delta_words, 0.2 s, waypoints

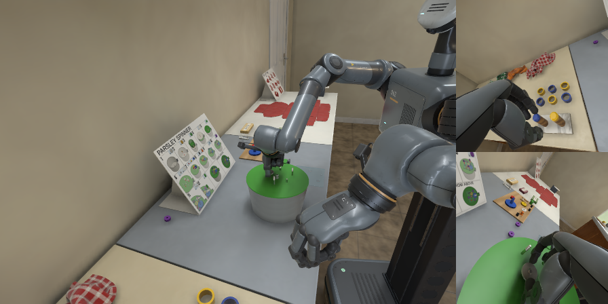R 124 517 789, 0 100 1, 43 -1 90, 14, tips 17 24 108, 26 66 109, 6 45 65, -13 42 58. L 130 374 301, 1 100 1, 99 -1 12, 23, tips 16 -27 124, 25 -67 125, 6 -67 125, -13 -40 66. Base. Camera 662, -4 47 88, 100 7 0

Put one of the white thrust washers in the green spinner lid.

R down 1 close 14t501503498i500495498m500500500r500499501 L right 0t500500500i500500500m500500500r500500499 B500500500
